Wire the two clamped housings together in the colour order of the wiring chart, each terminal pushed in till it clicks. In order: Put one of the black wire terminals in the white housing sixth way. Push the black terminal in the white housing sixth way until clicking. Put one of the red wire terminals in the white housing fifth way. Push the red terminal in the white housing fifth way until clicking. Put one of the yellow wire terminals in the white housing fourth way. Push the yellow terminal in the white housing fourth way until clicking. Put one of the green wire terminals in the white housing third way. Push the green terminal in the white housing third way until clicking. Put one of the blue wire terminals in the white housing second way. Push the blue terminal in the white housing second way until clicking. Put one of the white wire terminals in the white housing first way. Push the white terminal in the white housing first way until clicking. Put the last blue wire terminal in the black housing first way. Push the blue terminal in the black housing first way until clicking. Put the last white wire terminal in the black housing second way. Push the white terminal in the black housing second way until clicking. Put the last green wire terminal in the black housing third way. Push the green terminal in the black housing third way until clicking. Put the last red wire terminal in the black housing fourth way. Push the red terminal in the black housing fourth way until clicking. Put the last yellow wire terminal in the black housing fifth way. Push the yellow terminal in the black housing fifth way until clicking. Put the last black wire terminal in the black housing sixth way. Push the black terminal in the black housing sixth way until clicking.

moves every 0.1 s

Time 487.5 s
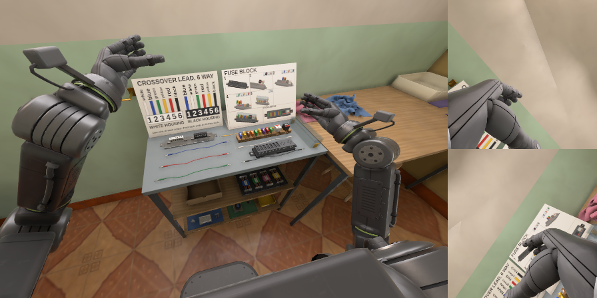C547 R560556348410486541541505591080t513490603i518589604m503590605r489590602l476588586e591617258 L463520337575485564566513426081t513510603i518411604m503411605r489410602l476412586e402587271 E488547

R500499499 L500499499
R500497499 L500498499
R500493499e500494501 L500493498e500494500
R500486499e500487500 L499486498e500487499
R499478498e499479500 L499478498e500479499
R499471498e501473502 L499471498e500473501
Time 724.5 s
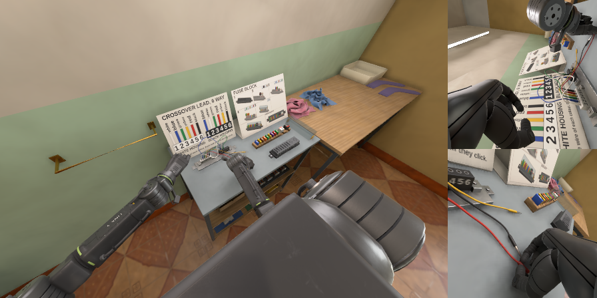C550 R529675362500600500566500575000t514532591i515547592m506537562r492534555l482533550e546627274 L457631343483563576434550444006t515474590i515447592m505463562r492466556l482467549e410605234 E466550

Rt500505500
Rt500501499i500499499
Rt501503497i501497497m500500498r500500498l500500498
Rt501504497m500500497
Ri501496498r500500497l501500498
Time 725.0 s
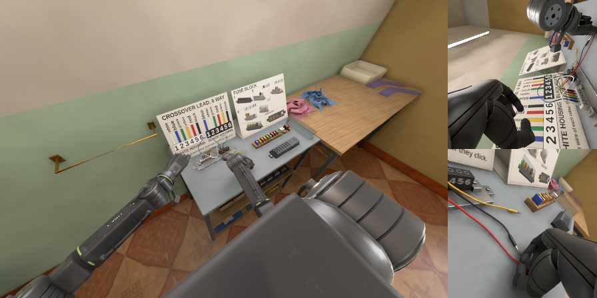C550 R529675362500600500566500575000t514533590i516546591m506537560r492534554l482533549e546627274 L457631343483563576434550444006t515474590i515447592m505463562r492466556l482467549e410605234 E466550

Rm500500497l501500498
Rm500500497r500500498
Rr500500498l500500498
Rm500500497r500500498l500500498
hold
Rm500500498r500501498l500501499
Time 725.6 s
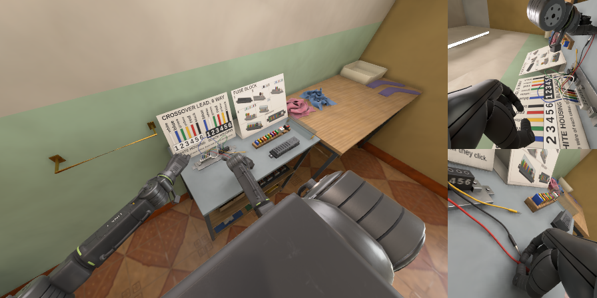C550 R529675362500600500566500575000t514533590i516546591m506537555r492534550l482533545e546627274 L457631343483563576434550444006t515474590i515447592m505463562r492466556l482467549e410605234 E466550

R500497499t501509495i501492495
R500493499t502510495i502491495m500500501
R500489499i502490495r499501500
R501487499i501490494
R500485499t502511494i498490494r500500501e492500498
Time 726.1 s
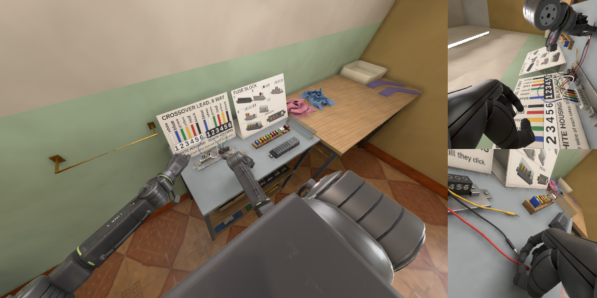C550 R529672361500600500566500575000t514534590i517546592m506537556r491535549l482534545e546627274 L457631343483563576434550444006t515474590i515447592m505463562r492466556l482467549e410605234 E466550

R500483499t503511493i500489492e483501495
R499478501503497504500e485501491
R498471505507490510500t503513492i502488491e499501488
R497466509512485517500e516501487
R496463512515482522500t503514492i503487491r500501499e535499491
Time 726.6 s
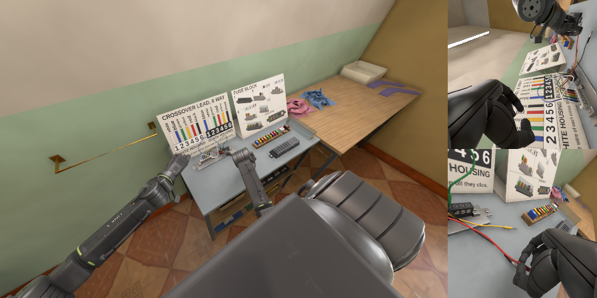C550 R528662364488599507558501582000t514534590i517546592m506537556r492535550l482534545e544628270 L457631343483563576434550444006t515474590i515447592m505463562r492466556l482467549e410605234 E466550

R495465514518484526500t503514491i502486490m500500499e546497495
R493469517518489529500e541495496
R491475518518496531500t503515490i503485489e525497494
R490482519517503533500
R490489520516508533500t503516490i503484488l500501499
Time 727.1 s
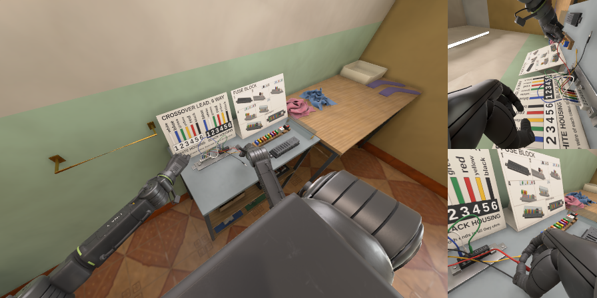C550 R523651372450583526549502587000t515534590i516546592m506537555r492535549l482534545e556627268 L457631343483563576434550444006t515474590i515447592m505463562r492466556l482467549e410605234 E466550

R489494521515511534500
R487498521514510534500t503517489i503483487m500500499r499500499
R485501523514509535500
R482505524513505535500t503518488i504482486
R479508526513502536500
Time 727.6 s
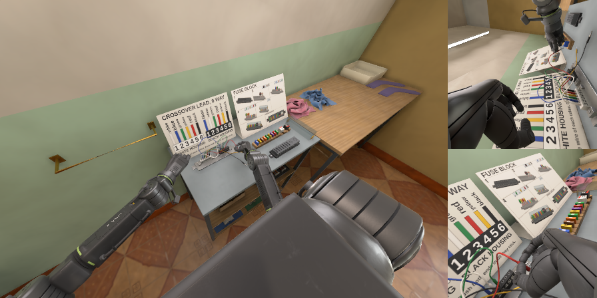C550 R516650382423545545555511583000t515534590i516546592m506537554r491535549l482535544e551627268 L457631343483563576434550444006t515474590i515447592m505463562r492466556l482467549e410605234 E466550

R478511526513502535500t504519486i504481484m500501499r500501499l500500499
R477514524514506533500
R479515520513513529500
R481514515512521524500t504520486i505480483r500500499
R482512509510525518500
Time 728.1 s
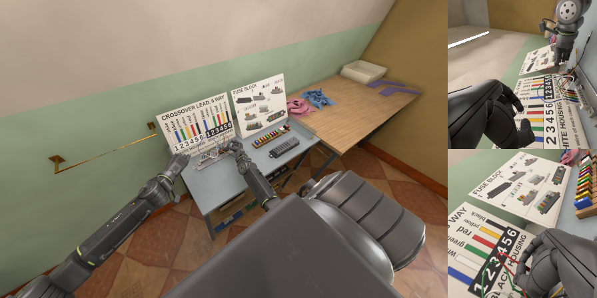C550 R507653391420502560560520578000t515534590i516546592m506538553r491536547l482535543e552626279 L457631343483563576434550444006t515474590i515447592m505463562r492466556l482467549e410605234 E466550

R482510505508524514500
R485508502505519509500
R490505500
hold
R499501499500502501500
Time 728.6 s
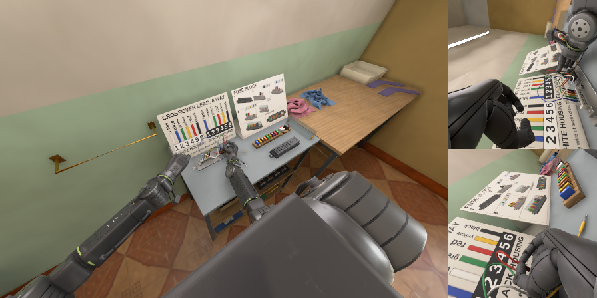C550 R503655393434491575572522566000t515534590i516546592m506538553r491536547l482535543e536626280 L457631343483563576434550444006t515474590i515447592m505463562r492466556l482467549e410605234 E466550

R500500499
R500499499
R499499499
R497501499
R495503499
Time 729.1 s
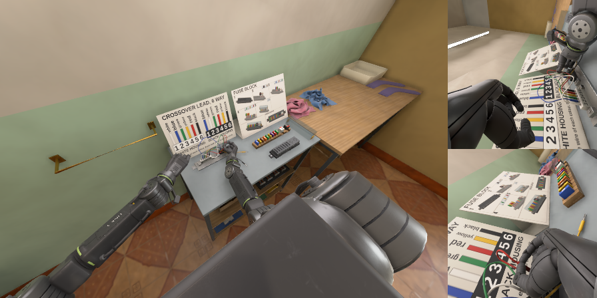C550 R503656393434491575572523566000t515534590i516546592m506538553r491536547l482535543e535626281 L457631343483563576434550444006t515474590i515447592m505463562r492466556l482467549e410605234 E466550

R496504499
R497504499
R499504499t504522483i505479483m500500499
R500504499
R500504499
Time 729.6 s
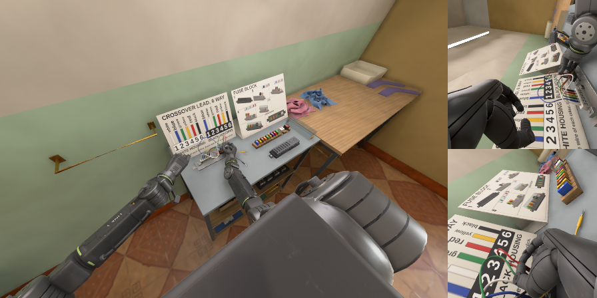C550 R502658393434491575572523566000t515534590i516546592m506538553r491536547l482535543e535625282 L457631343483563576434550444006t515474590i515447592m505463562r492466556l482467549e410605234 E466550

R500504499
hold
hold
hold
R500502499500499499500t504521484i505480484
